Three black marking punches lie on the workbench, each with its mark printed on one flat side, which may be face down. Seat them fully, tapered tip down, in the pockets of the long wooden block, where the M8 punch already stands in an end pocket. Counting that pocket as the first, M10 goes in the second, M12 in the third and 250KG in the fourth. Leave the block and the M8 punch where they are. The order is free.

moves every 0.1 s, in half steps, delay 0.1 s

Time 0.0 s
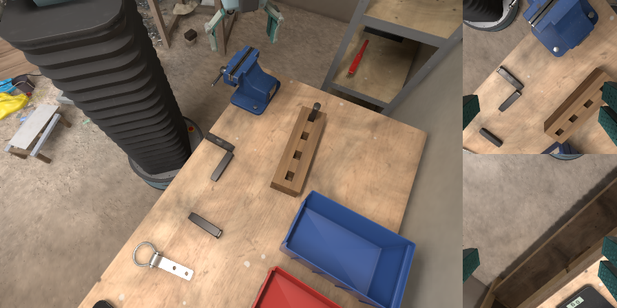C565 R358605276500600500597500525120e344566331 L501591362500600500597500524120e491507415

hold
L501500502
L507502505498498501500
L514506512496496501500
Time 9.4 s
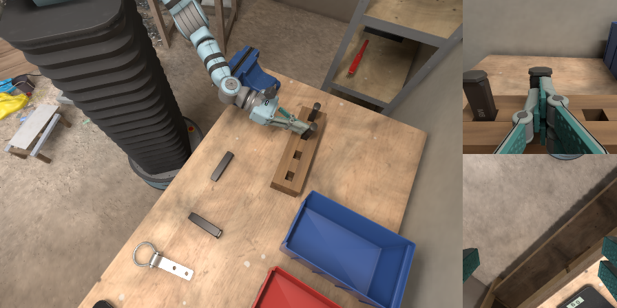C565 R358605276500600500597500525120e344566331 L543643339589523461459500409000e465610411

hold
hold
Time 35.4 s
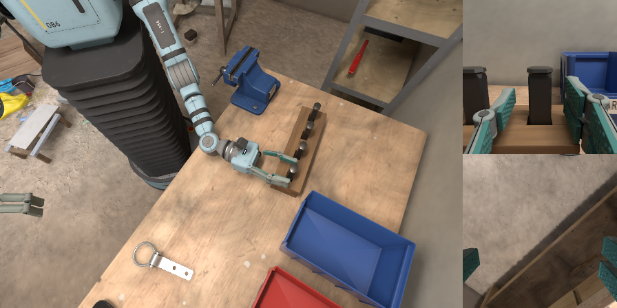C565 R358640276500600500597500525120e344601331 L530645306591491460459500409054e455636383

hold
hold
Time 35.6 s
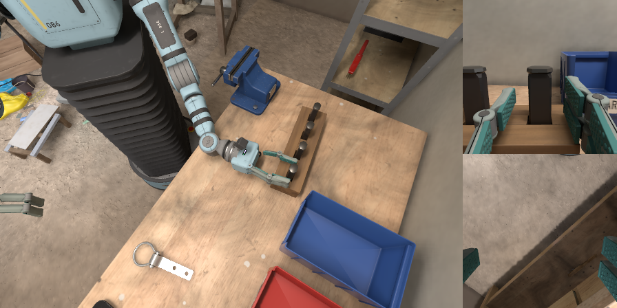C565 R358640276500600500597500525120e344601331 L530645306591491460459500409054e455636383

L483494508
L468486515
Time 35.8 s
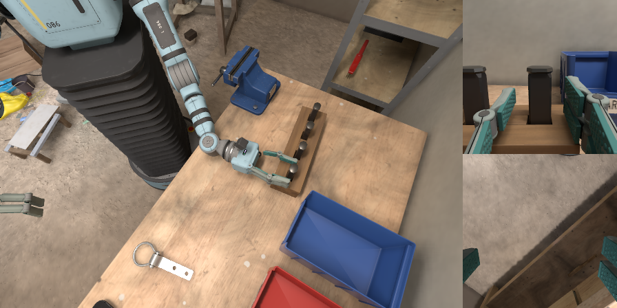C565 R358640276500600500597500525120e344601331 L530646306591491460459500409054e455636383

L462480517
L468478515
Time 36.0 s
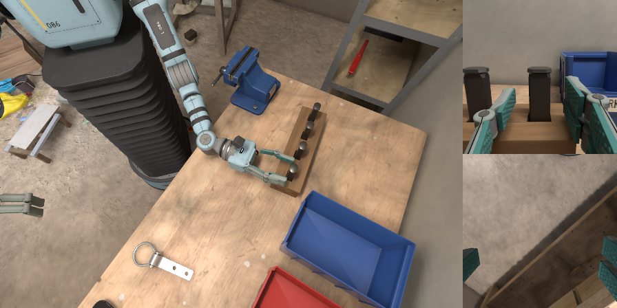C565 R359640276500600500597500525120e344601331 L528645307591491459459500409054e453639386

L482484509
L495494504
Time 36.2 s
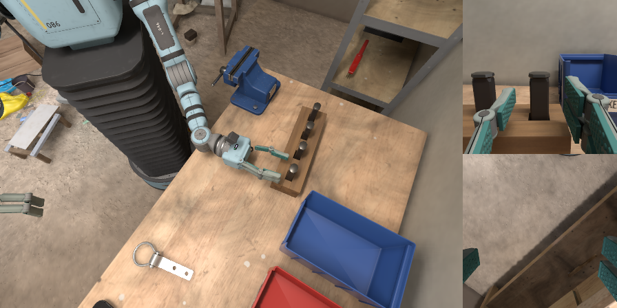C565 R358640276500600500597500525120e344601331 L523642309591492459459500409054e451642389

hold
hold
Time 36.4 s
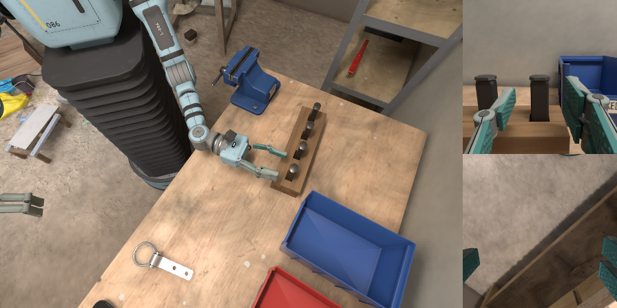C565 R358640276500600500597500525120e344601331 L522641309591492459459500409054e451642390

L483480501
L464458503
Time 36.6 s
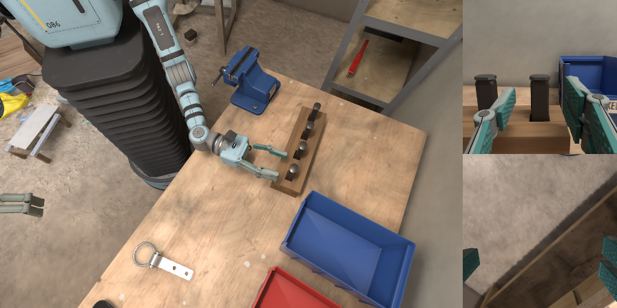C565 R359640276500600500597500525120e344601331 L523642309591491460459500409054e451642389

L442436504
L431424506
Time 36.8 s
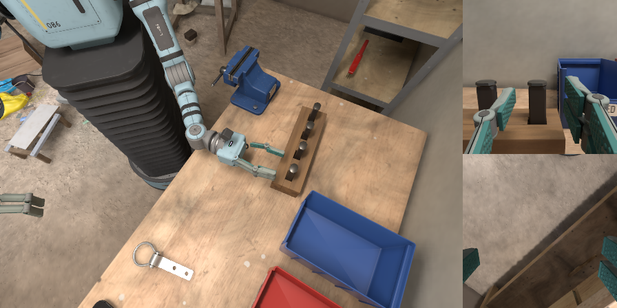C565 R359640276500600500597500525120e344601331 L519638309591492459459500409054e449643390

L441432506
L460454504
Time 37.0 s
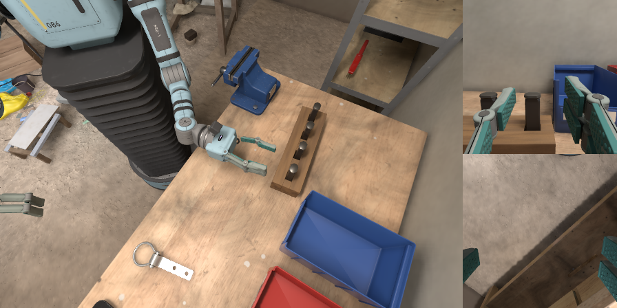C565 R358640276500600500597500525120e344601331 L512630310591492459459500409054e444645391

L481476502
L496492501
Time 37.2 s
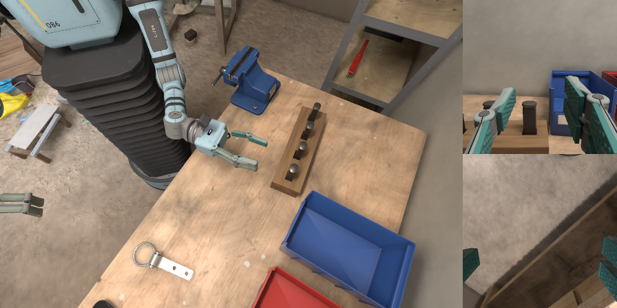C565 R358640276500600500597500525120e344601331 L507625310591492459459500409054e441645390

hold
hold
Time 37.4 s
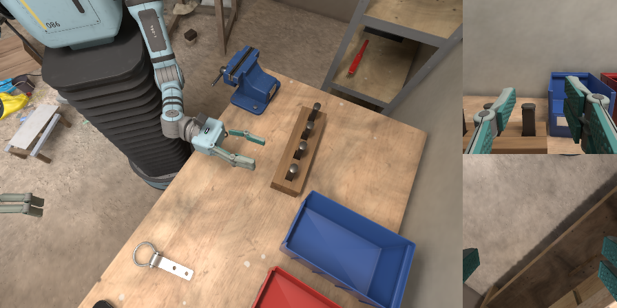C565 R358640276500600500597500525120e344601331 L507624310591492460459500409054e440645390

hold
hold
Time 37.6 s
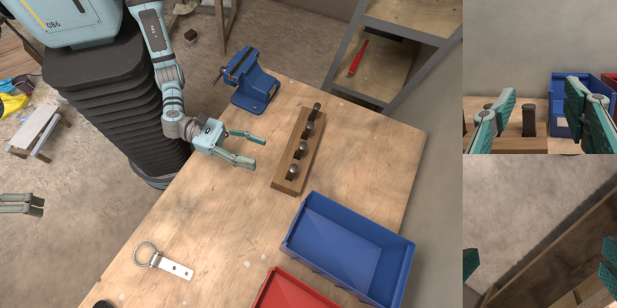C565 R359640276500600500597500525120e344601331 L507624310591491460459500409054e440645390

hold
hold
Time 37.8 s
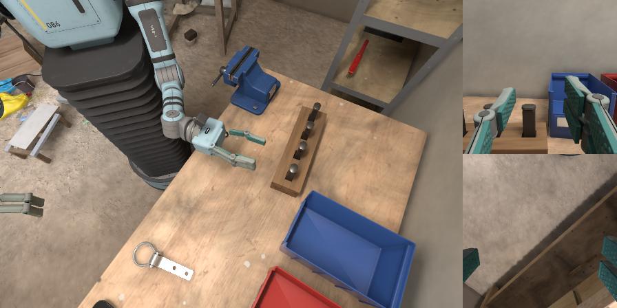C565 R358640276500600500597500525120e344601331 L507624310591491460459500409054e440645390

hold
hold
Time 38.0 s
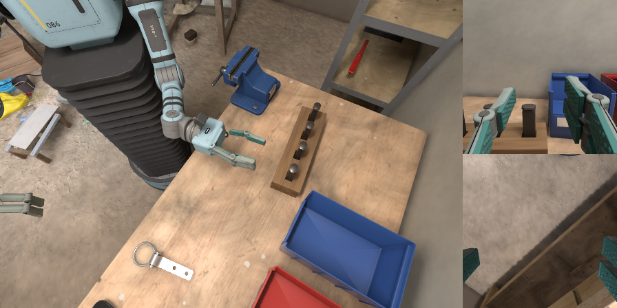C565 R358640276500600500597500525120e344601331 L507624310591491460459500409054e440645390

hold
hold
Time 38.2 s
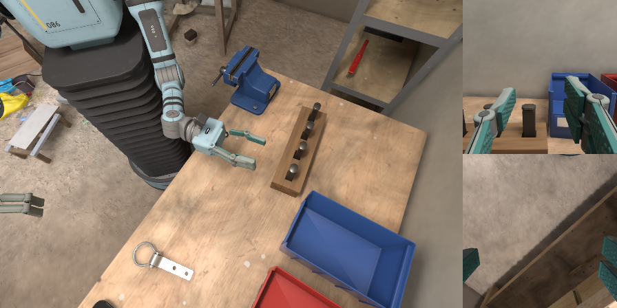C565 R358640276500600500597500525120e344601331 L507624310591491460459500409054e440645390

done
